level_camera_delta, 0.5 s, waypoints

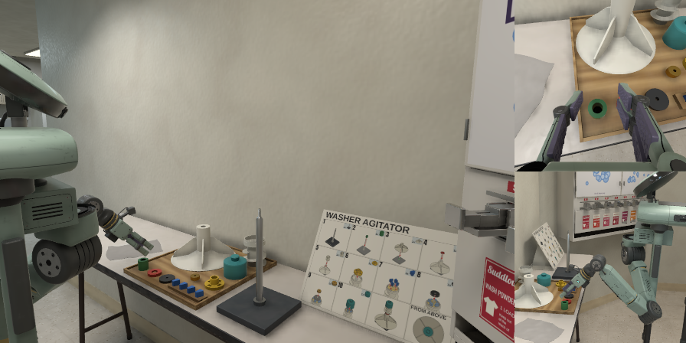R -420 465 1197, 53 73 43, 64 -1 -76, 54. Base. Camera 1305, 0 16 99, 100 0 0

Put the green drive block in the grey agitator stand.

R495552502501501501500
